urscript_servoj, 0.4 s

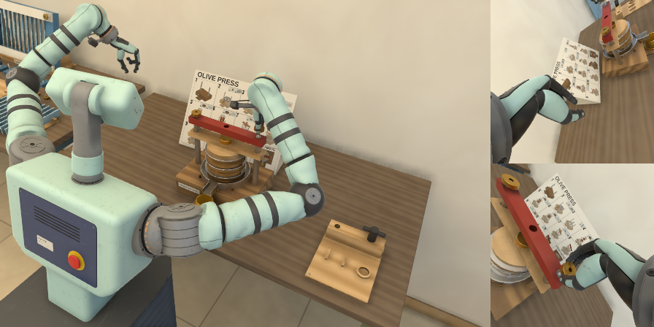R joints 83 63 -23 106 118 -123 75, 548 -203 1077, 0 1 -100, 94 35 0, 23, tips 13 23 104, 20 58 105, 5 59 105. L joints 100 79 -49 77 144 -104 12, 579 303 1119, -1 0 -100, -65 76 1, 6, tips 13 -26 104, 13 -53 105, 6 -36 62. Torso joints 154. Base. Camera -354 -600 1720, 71 34 -62, 47 -88 5
servoj([1.4410, 1.0971, -0.3997, 1.8564, 2.0543, -2.1381, 1.3135]) # right
rq_move(181) # right
set_thumb([0.013, 0.023, 0.104]) # right
set_index([0.020, 0.058, 0.105]) # right
set_middle([0.005, 0.059, 0.105]) # right
servoj([1.7370, 1.3736, -0.8472, 1.3464, 2.5074, -1.8222, 0.2144]) # left
rq_move(235) # left
set_thumb([0.013, -0.026, 0.104]) # left
set_index([0.013, -0.053, 0.105]) # left
set_middle([0.006, -0.036, 0.062]) # left
set_torso([0.154])
set_base([0.000, 0.000, 0.0000])

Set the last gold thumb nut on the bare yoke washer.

servoj([1.4277, 1.0953, -0.3960, 1.8614, 2.0440, -2.1292, 1.3090]) # right
rq_move(227) # right
set_thumb([0.014, 0.039, 0.099]) # right
set_index([0.019, 0.050, 0.103]) # right
set_middle([0.005, 0.051, 0.101]) # right
rq_move(233) # left
set_base([0.000, 0.000, -0.0002])
